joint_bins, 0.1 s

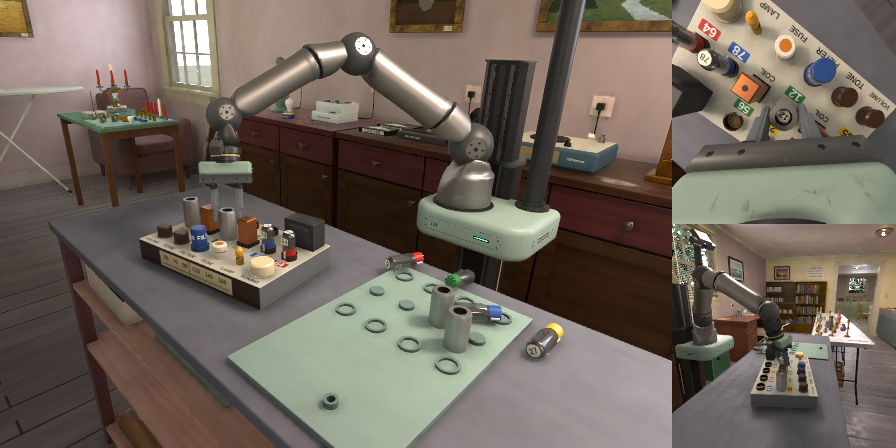R joints 47 50 32 74 -8 57 106, 635 -250 104, 19 25 -95, 79 -61 0, 38. Torso joints 475. Base. Camera 1120 555 460, -67 -65 -37, -70 71 2

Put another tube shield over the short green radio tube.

128 128 128 128 128 128 128 111 128 128 128 128
